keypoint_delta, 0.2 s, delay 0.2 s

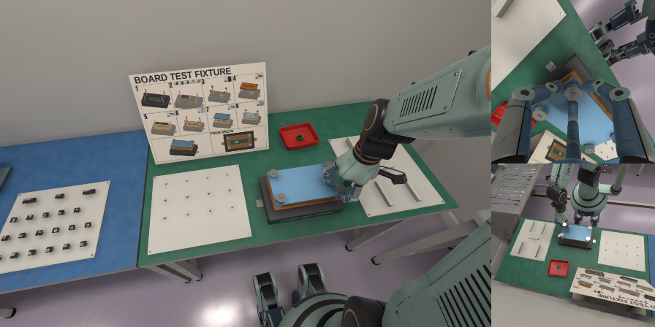R 266 528 277, 0 100 -1, -85 -1 -53, 35, tips 0 -26 147, 22 13 147, -22 12 146. Base. Head -10 56. Camera 643, 0 83 56, 100 0 0

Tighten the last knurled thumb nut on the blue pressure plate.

R499500500490500519514500480t500500500i500500500m500500500
